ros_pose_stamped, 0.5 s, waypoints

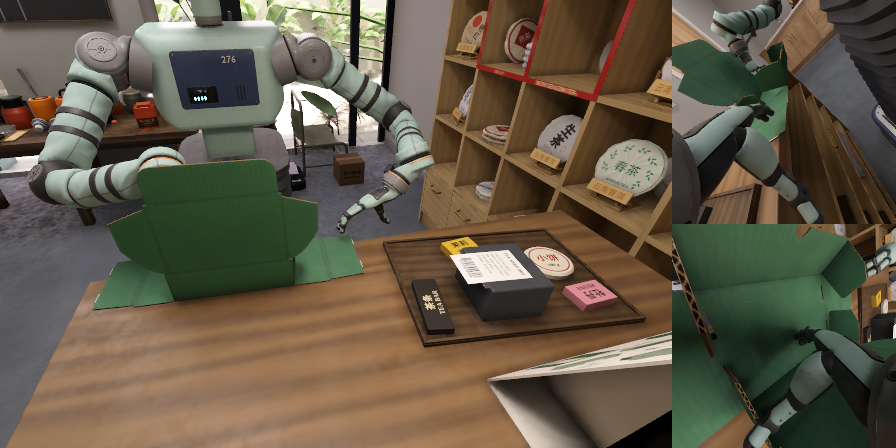R 460 -68 891, 41 -33 -85, -12 90 -41, 81, tips 13 -31 89, 18 110 89, 4 111 90. L 359 297 869, 7 -17 -98, -28 94 -18, 81, tips 13 31 89, 18 -110 90, 3 -111 90. Base. Camera 1007 64 1336, -81 20 -55, 24 97 0
right_pose: {position: {x: 0.4600, y: -0.0683, z: 0.8910}, orientation: {x: -0.104, y: 0.956, z: -0.194, w: 0.196}}
right_gripper: {position: 0.0806}
right_thumb: {thumb_x: 0.0131, thumb_y: -0.0314, thumb_z: 0.0889}
right_index: {index_x: 0.0178, index_y: 0.1098, index_z: 0.0894}
right_middle: {middle_x: 0.0038, middle_y: 0.1110, middle_z: 0.0904}
left_pose: {position: {x: 0.3588, y: 0.2972, z: 0.8692}, orientation: {x: -0.143, y: 0.985, z: -0.090, w: 0.024}}
left_gripper: {position: 0.0806}
left_thumb: {thumb_x: 0.0126, thumb_y: 0.0311, thumb_z: 0.0892}
left_index: {index_x: 0.0179, index_y: -0.1103, index_z: 0.0895}
left_middle: {middle_x: 0.0030, middle_y: -0.1110, middle_z: 0.0904}
base: {forward: 0.0000, left: 0.0000, turn_left: 0.000}

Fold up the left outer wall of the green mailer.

right_pose: {position: {x: 0.4624, y: -0.0689, z: 0.8785}, orientation: {x: -0.106, y: 0.954, z: -0.205, w: 0.194}}
right_thumb: {thumb_x: 0.0136, thumb_y: -0.0285, thumb_z: 0.0918}
right_index: {index_x: 0.0245, index_y: 0.1137, index_z: 0.0878}
left_pose: {position: {x: 0.3311, y: 0.3227, z: 0.8235}, orientation: {x: -0.231, y: 0.948, z: -0.211, w: 0.053}}
left_thumb: {thumb_x: 0.0126, thumb_y: 0.0314, thumb_z: 0.0891}
left_index: {index_x: 0.0180, index_y: -0.1104, index_z: 0.0895}
left_middle: {middle_x: 0.0034, middle_y: -0.1109, middle_z: 0.0908}
